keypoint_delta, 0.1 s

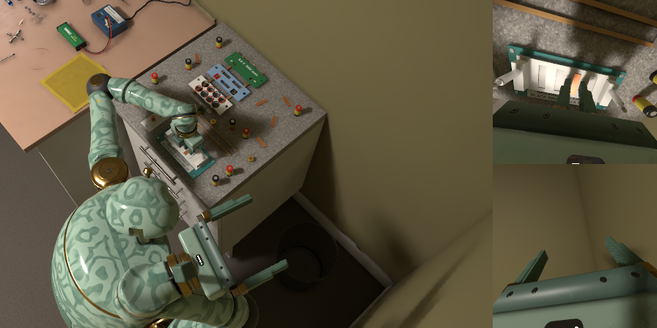R 55 763 262, 89 -10 45, 46 2 -89, 110. L -132 1483 800, 1 100 0, 68 0 -74, 16. Base. Camera 1508, 4 89 45, 100 -4 0

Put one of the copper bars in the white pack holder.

R500500500 L500491500504499497498499504 B500500500
